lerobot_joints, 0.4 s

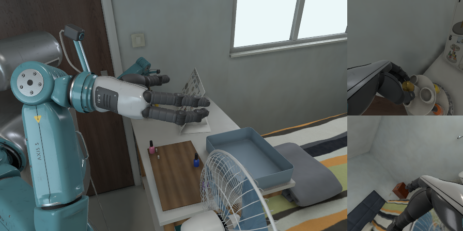R joints 85 39 -14 121 31 -108 116, 520 -299 641, 86 48 -18, 48 -87 -6, 96, tips 15 -12 123, 21 106 124, 4 106 125. L joints 29 55 26 67 2 -92 52, 349 779 195, 0 3 -100, 13 -99 -3, 29, tips 16 -25 124, 24 -69 126, 6 -69 125. Torso joints 317. Base. Camera 507 -663 805, 0 87 -50, 100 -3 -5
{"right_j1.pos": 85.3, "right_j2.pos": 38.9, "right_j3.pos": -14.3, "right_j4.pos": 120.6, "right_j5.pos": 31.2, "right_j6.pos": -108.3, "right_j7.pos": 115.9, "right_grip.pos": 100, "right_thumb_x.pos": 15.0, "right_thumb_y.pos": -12.0, "right_thumb_z.pos": 123.1, "right_index_x.pos": 21.2, "right_index_y.pos": 105.6, "right_index_z.pos": 124.2, "right_middle_x.pos": 4.0, "right_middle_y.pos": 106.3, "right_middle_z.pos": 125.3, "left_j1.pos": 28.9, "left_j2.pos": 55.1, "left_j3.pos": 25.8, "left_j4.pos": 66.6, "left_j5.pos": 1.9, "left_j6.pos": -91.8, "left_j7.pos": 52.3, "left_grip.pos": 30, "left_thumb_x.pos": 15.6, "left_thumb_y.pos": -25.4, "left_thumb_z.pos": 124.4, "left_index_x.pos": 23.8, "left_index_y.pos": -69.1, "left_index_z.pos": 125.6, "left_middle_x.pos": 6.4, "left_middle_y.pos": -69.0, "left_middle_z.pos": 125.2, "t1.pos": 317.1, "forward.pos": 0.0, "left.pos": 0.0, "turn_left.pos": 0.0}

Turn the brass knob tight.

{"right_j1.pos": 85.3, "right_j2.pos": 38.9, "right_j3.pos": -14.2, "right_j4.pos": 120.6, "right_j5.pos": 31.2, "right_j6.pos": -108.2, "right_j7.pos": 115.9, "right_grip.pos": 100, "right_thumb_x.pos": 15.0, "right_thumb_y.pos": -12.0, "right_thumb_z.pos": 123.1, "right_index_x.pos": 21.2, "right_index_y.pos": 105.6, "right_index_z.pos": 124.3, "right_middle_x.pos": 4.0, "right_middle_y.pos": 106.3, "right_middle_z.pos": 125.3, "left_j1.pos": 58.1, "left_j2.pos": 53.1, "left_j3.pos": 8.7, "left_j4.pos": 38.9, "left_j5.pos": -16.4, "left_j6.pos": -98.0, "left_j7.pos": 77.3, "left_grip.pos": 9, "left_thumb_x.pos": 16.1, "left_thumb_y.pos": -34.7, "left_thumb_z.pos": 123.0, "left_index_x.pos": 23.4, "left_index_y.pos": -63.4, "left_index_z.pos": 124.6, "left_middle_x.pos": 6.4, "left_middle_y.pos": -64.4, "left_middle_z.pos": 124.4, "t1.pos": 317.2, "forward.pos": 0.0, "left.pos": 0.0, "turn_left.pos": 0.0}
